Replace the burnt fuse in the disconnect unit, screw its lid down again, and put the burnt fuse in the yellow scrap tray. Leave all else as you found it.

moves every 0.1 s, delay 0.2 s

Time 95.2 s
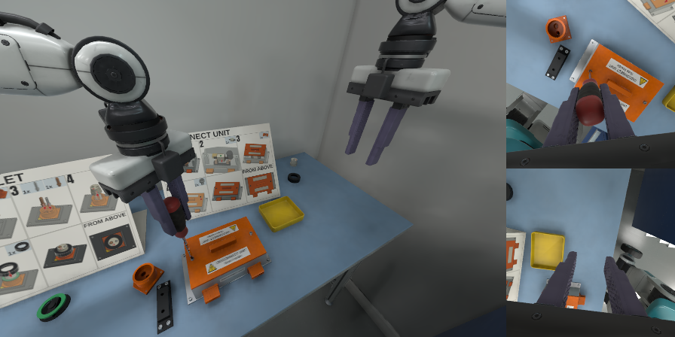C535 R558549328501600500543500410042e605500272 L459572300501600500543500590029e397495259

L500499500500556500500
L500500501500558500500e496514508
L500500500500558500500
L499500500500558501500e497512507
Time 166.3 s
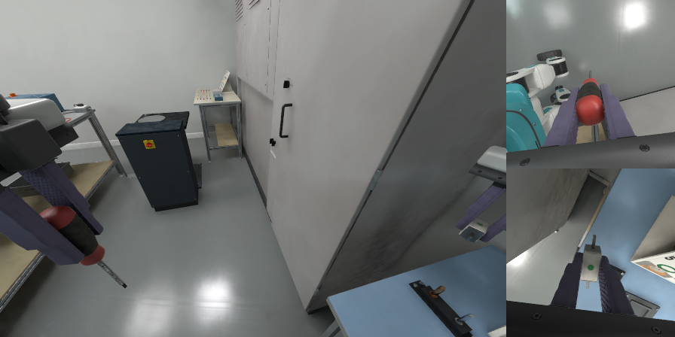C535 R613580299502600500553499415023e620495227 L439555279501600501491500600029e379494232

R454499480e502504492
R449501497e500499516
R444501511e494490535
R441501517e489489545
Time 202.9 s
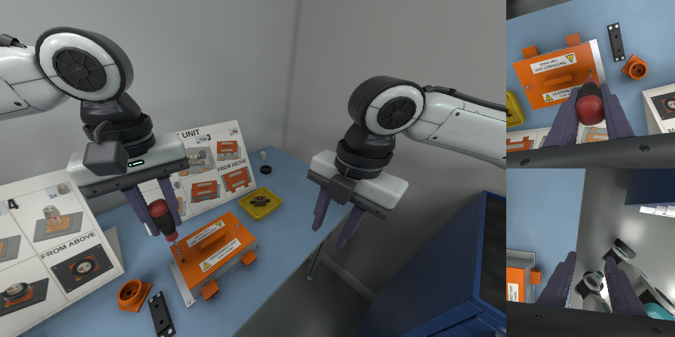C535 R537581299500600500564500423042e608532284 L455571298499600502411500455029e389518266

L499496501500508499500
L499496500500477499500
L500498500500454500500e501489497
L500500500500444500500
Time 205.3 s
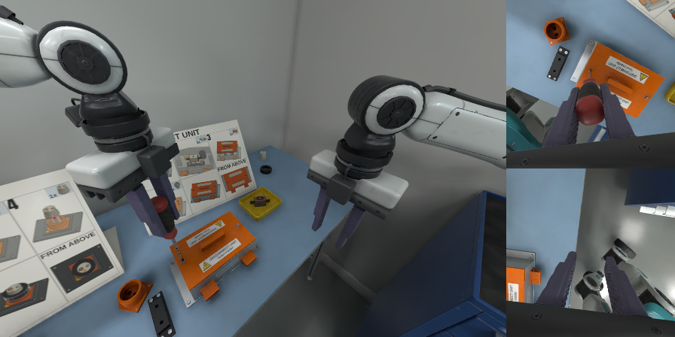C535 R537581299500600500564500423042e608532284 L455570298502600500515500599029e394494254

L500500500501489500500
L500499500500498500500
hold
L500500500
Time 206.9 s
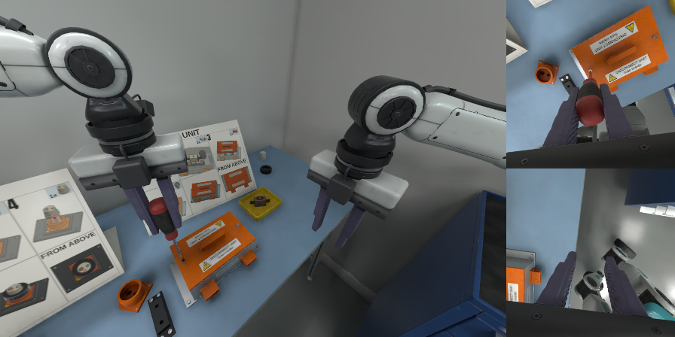C535 R537581299500600500564500423042e608532284 L455571298500600498597500523029e392501259

L500503501500559500500e497513506
L500503501500559500500
L500503501500559500500e497512505
L500503500500559499500
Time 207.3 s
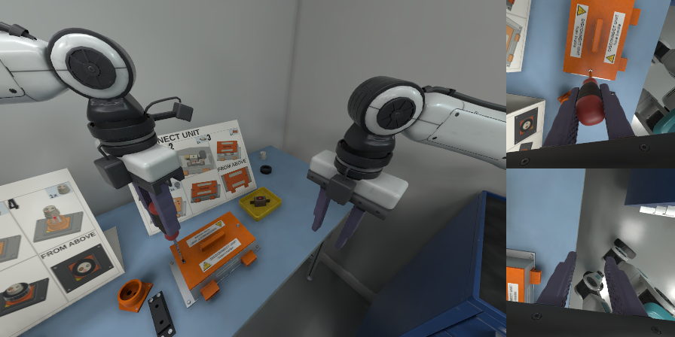C535 R537581299500600500564500423042e608532284 L455571298499600498579500438029e391506262

L500503500500559499500
L500503500500559499500e497511503
L500503500500558499500
L500503500500558499500
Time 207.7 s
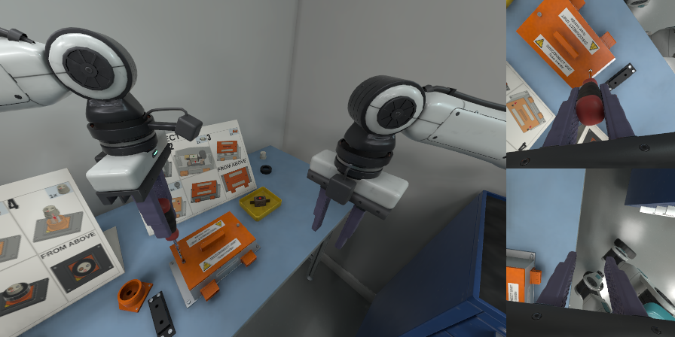C535 R537581299500600500564500423042e608532284 L455571298498600500501500400029e390512265

L500503500500559500500e497512503
L500503500500559500500
L500503500500559500500e498511503
L500502500499555500500
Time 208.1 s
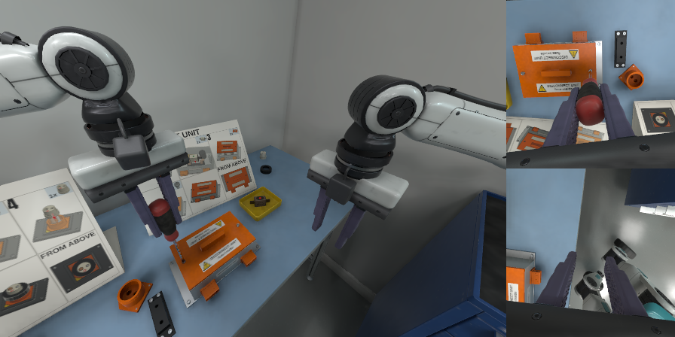C535 R537581299500600500564500423042e608532284 L455571298498600502423500436029e389516266

L500499500499534499500
L500496500500508499500
L500496500500478500500
L500498500500453500500e502489497
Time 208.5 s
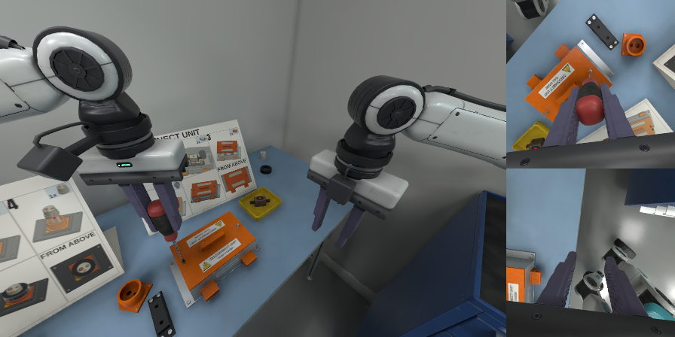C535 R537581299500600500564500423042e608532284 L455570298500600502400500494029e388520267

L500500500500443500500
L499499500500442500500e501488496
L499499500500443500500
L500500500500443500500e502488496
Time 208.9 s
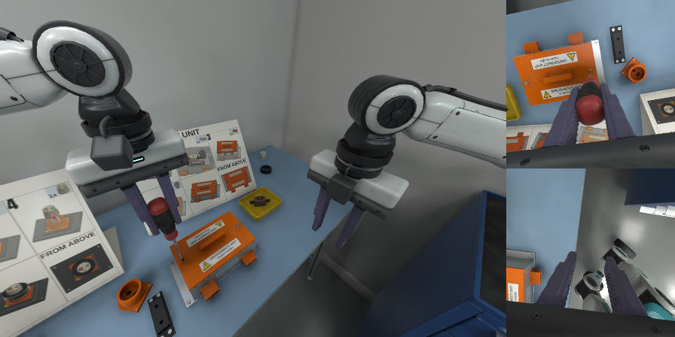C535 R537581299500600500564500423042e608532284 L455570298499600501428500431029e389516266

L500500500500442500500
L500499500500442500500
L500500499500442500500e501488494
L501500500500442499500
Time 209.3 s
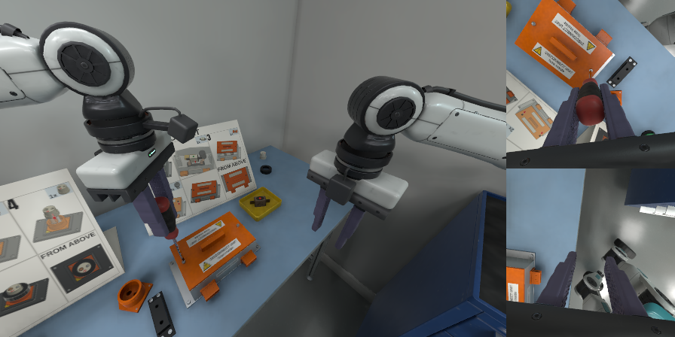C535 R537581299500600500564500423042e608532284 L455570298498600500508500400029e390511264

L501500500500442499500e502488494
L500500500500442500500
L500499499500442500500
L500499500500442500500e503487493
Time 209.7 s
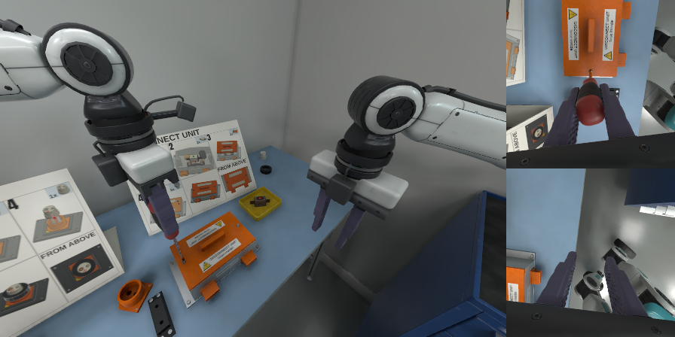C535 R537581299500600500564500423042e608532284 L455570298499600499583500444029e390506262

L500500500500442500500
L501500500500442500500e504486492
L501500500500442499500
L500499500500442499500e504486491
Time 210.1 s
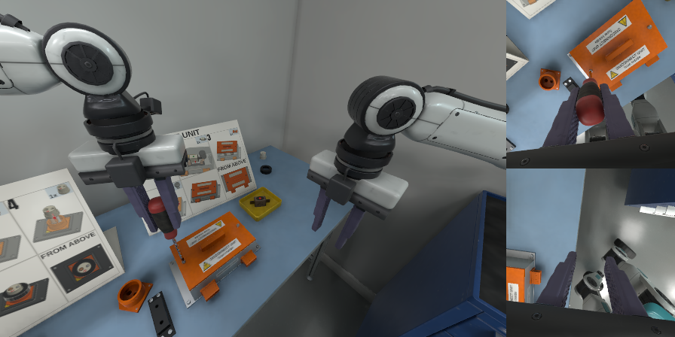C535 R537581299500600500564500423042e608532284 L455570298500600499596501529029e391501259

L500499500500442500500
L500499500500442500500
L500500500500442500500e509484490
L500501500500446500500
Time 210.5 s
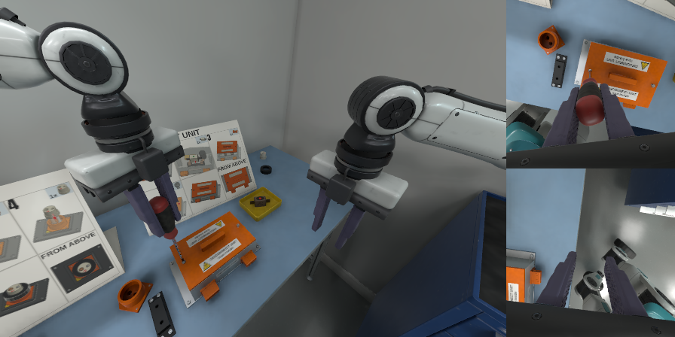C535 R537581299500600500564500423042e608532284 L455570298501600499537500593029e394495255

L500503500500467500500
L500506500500493500500
L500504500500523500500
L500503500500547500500e493513508
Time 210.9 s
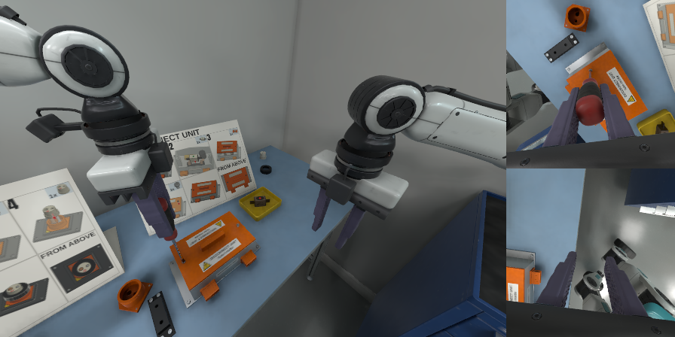C535 R537581299500600500564500423042e608532284 L455571298501600500476500597029e396489252

L499503500500557500500
L499503500500559500500
L499503501500559500500e493516509
L499503501500559500500
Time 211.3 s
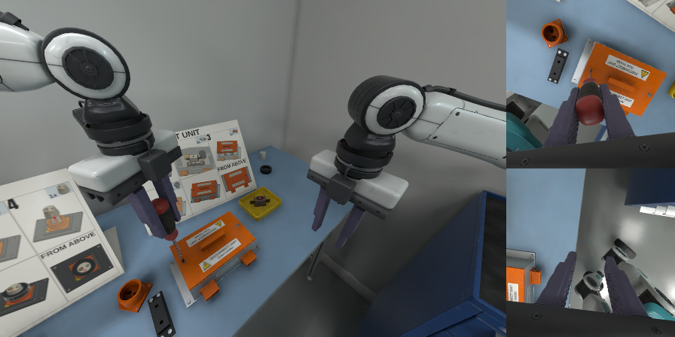C535 R537581299500600500564500423042e608532284 L455571298501600500543500590029e394494255

L499503501500559500500e495514508
L499503501500559500500
L499503501500559500500
L499503501501560500500e497512506
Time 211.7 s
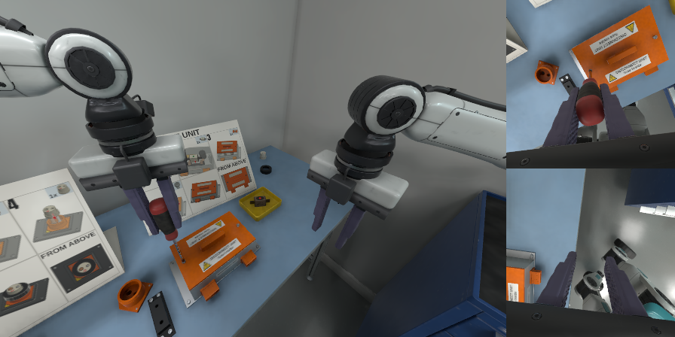C535 R537581299500600500564500423042e608532284 L455571298500600498597500523029e392500259

L500503501501560500500
L500503501500559500500
L500503501500559500500e497513506
L500503501500559499500
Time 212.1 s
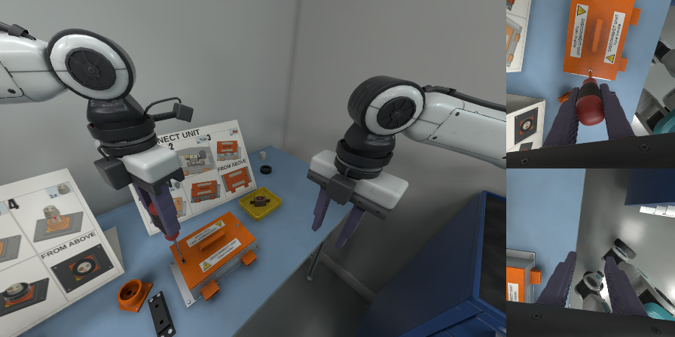C535 R537581299500600500564500423042e608532284 L455571298498600499579501438029e391506262

L500503501500559499500e497512504
L500503500500559499500
L500503500500560499500
L500503500500560499500e497512503
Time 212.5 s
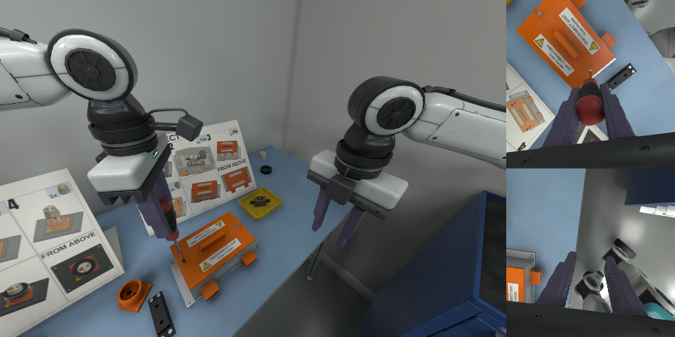C535 R537581299500600500564500423042e608532284 L455571298498600500502500400029e390511264

L500503500500559499500
L500503500500559500500
L500503500500559500500e498511503
L500503500499555500500
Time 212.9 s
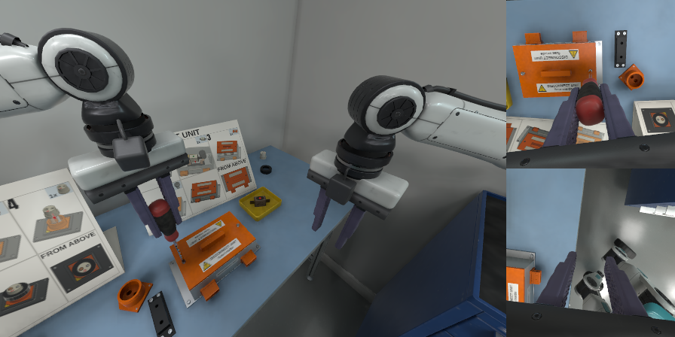C535 R537581299500600500564500423042e608532284 L455571298499600502423500436029e389515266

L500503500499535499500
hold
hold
L500503500500501500500
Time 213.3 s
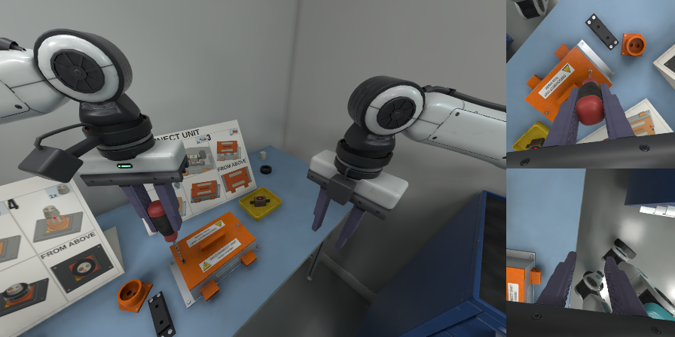C535 R537581299500600500564500423042e608532284 L455571298500600502400500495029e388519267

hold
L500502500
L500499500
L500496500499496500500
L500496500500476500500e501492498
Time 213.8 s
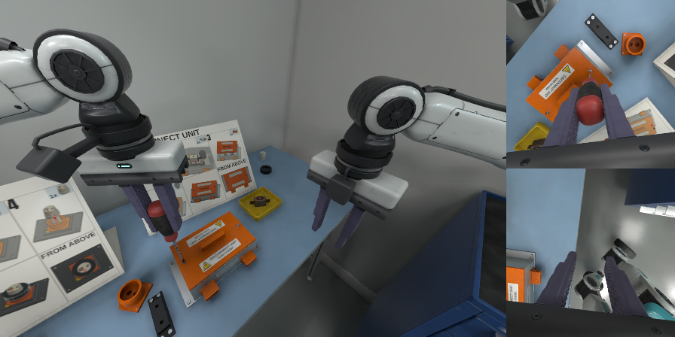C535 R537581299500600500564500423042e608532284 L455571298500600502400500495029e388520267

L500498500500453500500e501488496
L499499500500444500500
L499500501500442500500
L500500500500442500500e501489496
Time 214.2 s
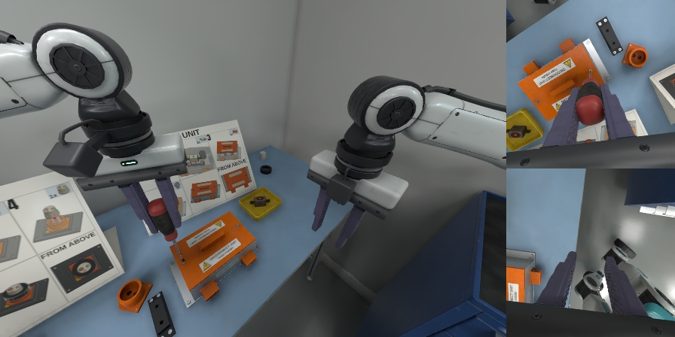C535 R537581299500600500564500423042e608532284 L455570298499600501409500459029e389517266

L500500499500442500500
L500499500500442500500e501488495
L500499500500442500500
L500500500500442500500e502488494
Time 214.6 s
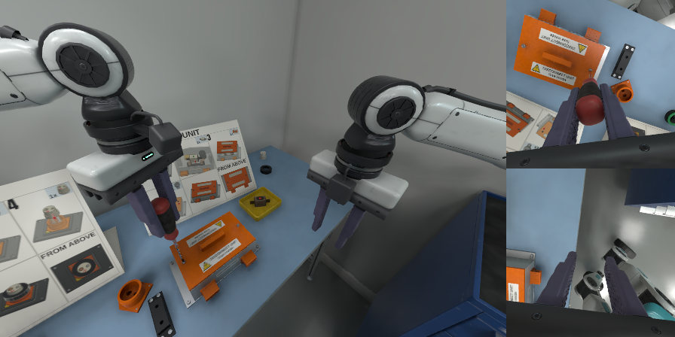C535 R537581299500600500564500423042e608532284 L455570298498600500475500403029e389512265

L501500500500442500500
L501499500500442500500
L500500499500442500500e501488493
L500500500500442500500
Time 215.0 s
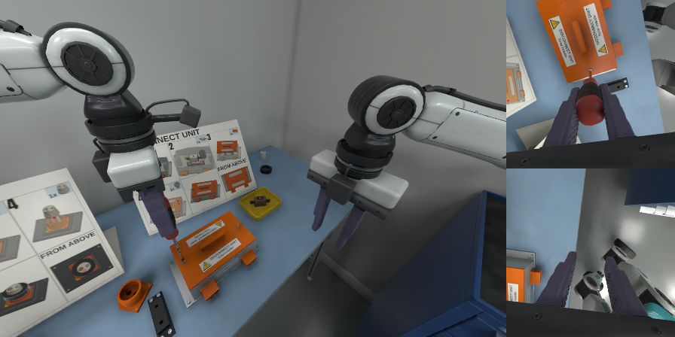C535 R537581299500600500564500423042e608532284 L455570298498600499559500420029e390507262

L500500500500442500500e502487492
L500500500500442499500
L501499500500442499500
L500499500500442500500e504485492
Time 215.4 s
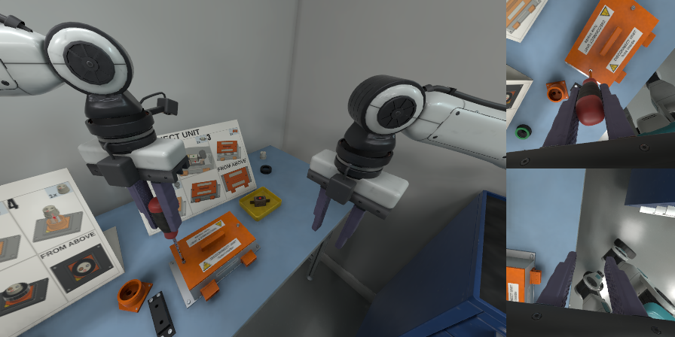C535 R537581299500600500564500423042e608532284 L455570298499600498600501496029e392502259

L500500500500442500500
L500500500500442500500e506484490
L500500500500442500500
L501499500500442500500
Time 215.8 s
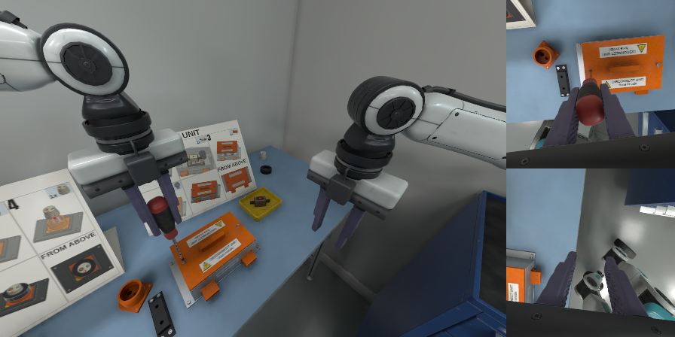C535 R537581299500600500564500423042e608532284 L455570298501600499566500575029e393496256

L500500500500446500500e510484490
L500503500500467500500
L500506500501493500500
L500505500500523500500
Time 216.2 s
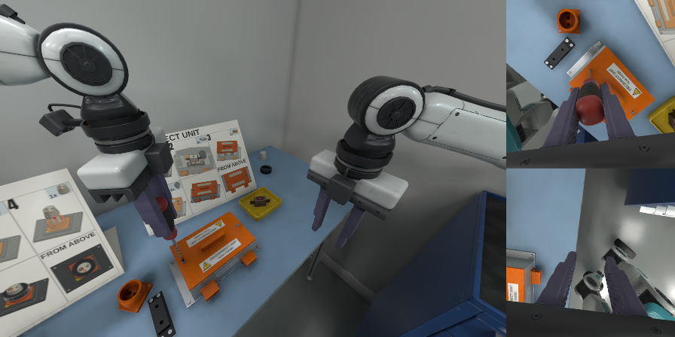C535 R537581299500600500564500423042e608532284 L455570298501600500484500599029e397489252

L499503500500547500500
L499503500500557500500e490517510
L499503501500559500500
L499503501500559500500e494516510
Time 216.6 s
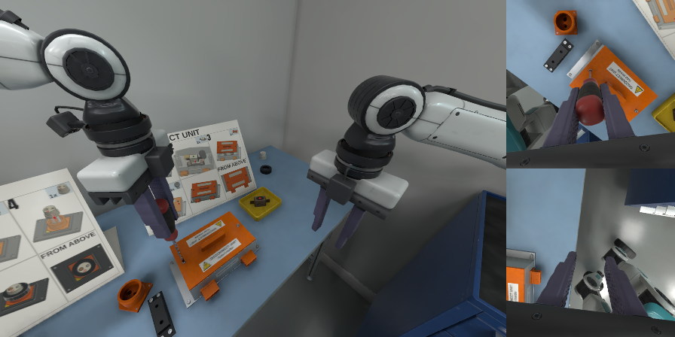C535 R537581299500600500564500423042e608532284 L455571298501600500511500599029e395492253

L499503501500559500500
L499503501500559500500e495515508
L499503501500559500500
L499503501501559500500e496514508
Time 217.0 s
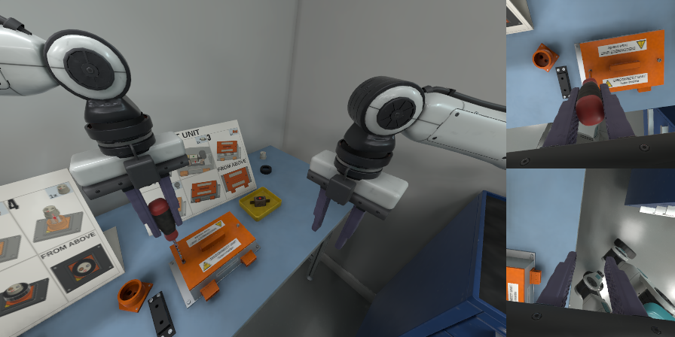C535 R537581299500600500564500423042e608532284 L455571298501600499584500554029e392498257

L500503501501559500500
L500503501501559500500e497513506
L500503501500560500500
L500503501500560500500e497513506
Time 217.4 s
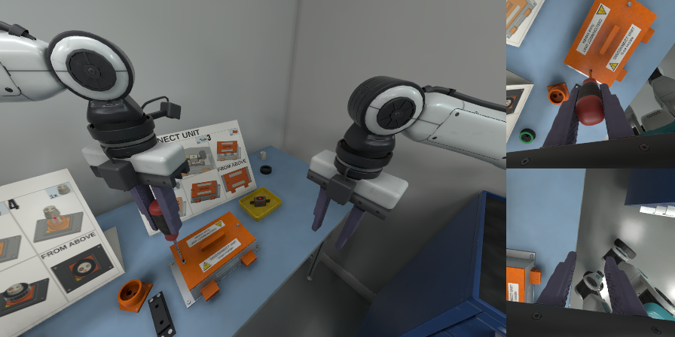C535 R537581299500600500564500423042e608532284 L455571298499600498595500468029e391504261

L500503501500559499500
L500503501500559499500e496512504
L500503501500559499500
L500503500500559499500
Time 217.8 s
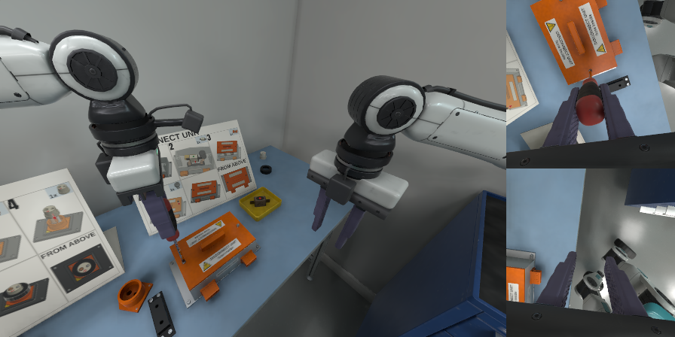C535 R537581299500600500564500423042e608532284 L455571298498600499534500406029e390509264

L500503500500559499500e496512502
L500503500500559499500
L500503500500559499500
L500503500500560500500e497512503
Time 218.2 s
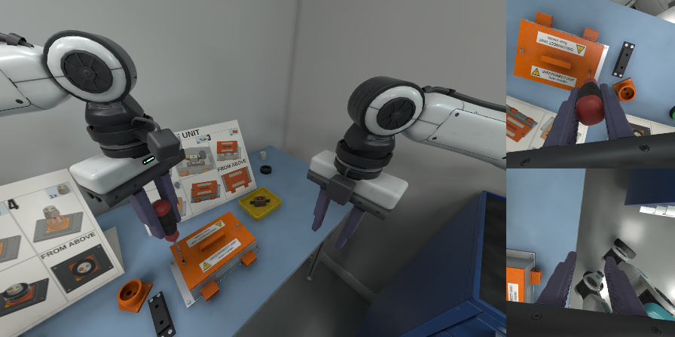C535 R537581299500600500564500423042e608532284 L455571298498600501448500415029e389514265

L500502500499555500500
L500499500499534500500
L500496500500508499500
L499496500500478499500e500493497
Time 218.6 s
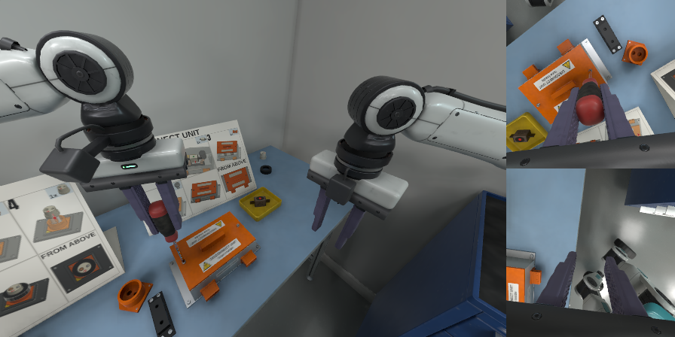C535 R537581299500600500564500423042e608532284 L455571298499600502401500485029e388519267

L499498500499454500500e502489497
L500499500499444500500
L500500501500442500500e502490497
L500500500500442500500
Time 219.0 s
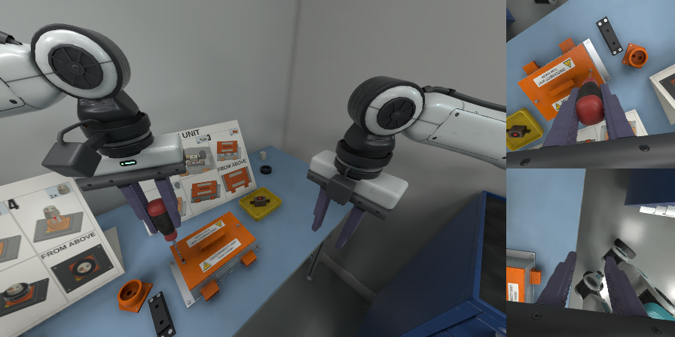C535 R537581299500600500564500423042e608532284 L455570298500600501409500459029e388517266

L500499499500442500500e502487495
L500500500500442500500
L500500500500442500500
L500500500500442500500e503488495
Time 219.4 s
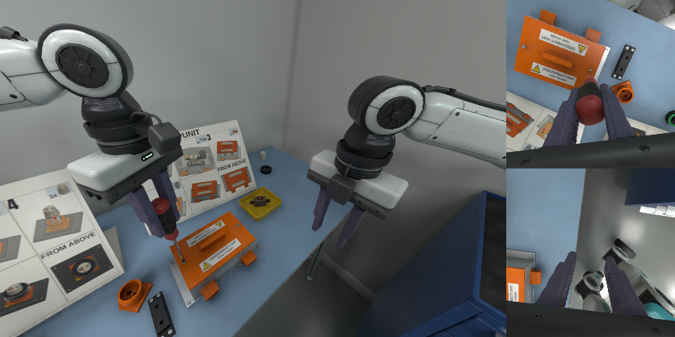C535 R537581299500600500564500423042e608532284 L455570298499600500474500403029e389512264

L500499499500442500500
L501499499500442500500e503487494
L500500500499442500500
L500500500500442500500e503488494
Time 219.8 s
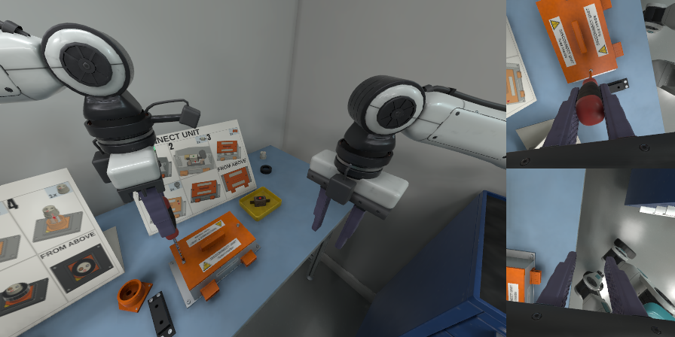C535 R537581299500600500564500423042e608532284 L455570298499600500559500420029e390507262

L501500500500442500500
L500499500500442500500e503487492
L500499500500442499500
L500500500500442500500e504485491
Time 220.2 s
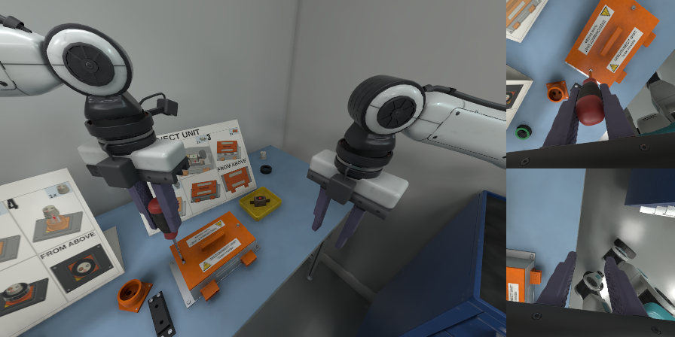C535 R537581299500600500564500423042e608532284 L455570298499600498600501496029e392502259

L500500500500442500500
L501499500500442500500
L500500500500442500500e508484490
L500500500501442500500
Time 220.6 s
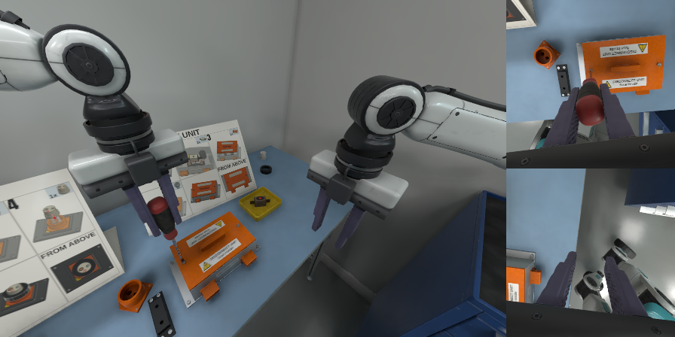C535 R537581299500600500564500423042e608532284 L455570298501600499566500575029e393495256

L500499500501446500500
L500499500500467500500
L500500501500489500500
hold
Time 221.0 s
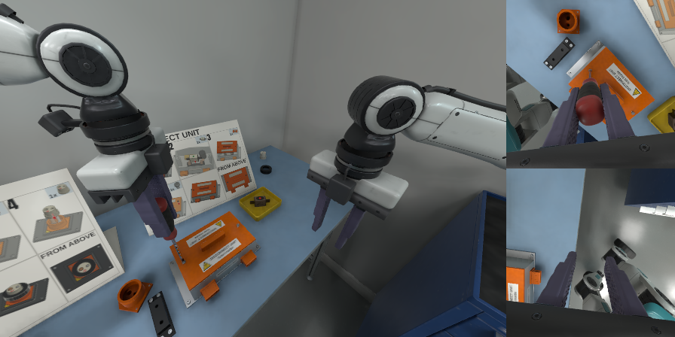C535 R537581299500600500564500423042e608532284 L455570298501600500485500599029e397489251

L500500500500500500500
hold
L500503499
L500506500500504500500
L500504500500524500500e497506504
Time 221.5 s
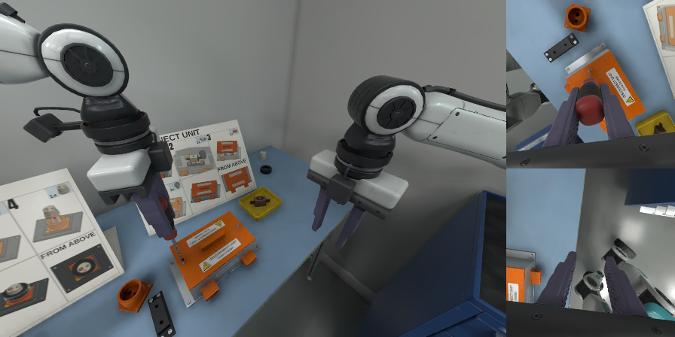C535 R537581299500600500564500423042e608532284 L455570298501600500475500597029e397488251

L499503500500547500500e493512507
L499503500500557500500
L499503500500558500500
L499503501500559500500e493516510
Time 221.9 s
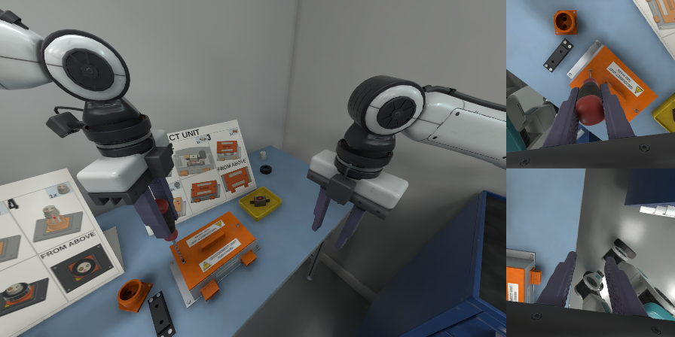C535 R537581299500600500564500423042e608532284 L455571298501600500511500599029e396491253

L499503501500559500500
L499503501500559500500e496514509
L499503501500559500500
L500503501501559500500
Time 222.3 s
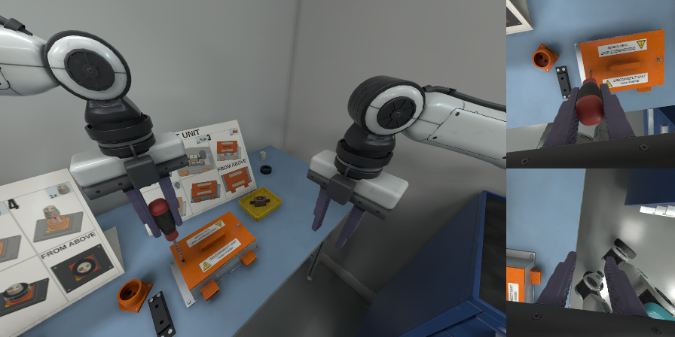C535 R537581299500600500564500423042e608532284 L455571298501600498584500554029e392498257

L500503501501559500500e497512506
L500503501501559500500
L500503501500559500500
L500503501500559499500e496512505
